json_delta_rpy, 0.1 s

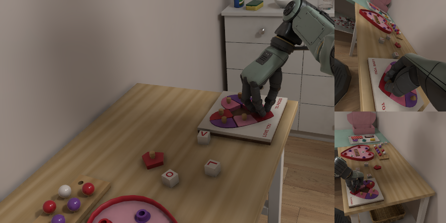R 380 -180 41, 0 0 -100, 48 87 0, 3, tips 19 43 149, 31 64 150, 7 67 149, -13 52 68. Base. Camera -21 588 561, 61 -61 -51, -75 -65 -13

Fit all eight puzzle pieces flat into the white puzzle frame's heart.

{"arm": {"grip": 0.04}}
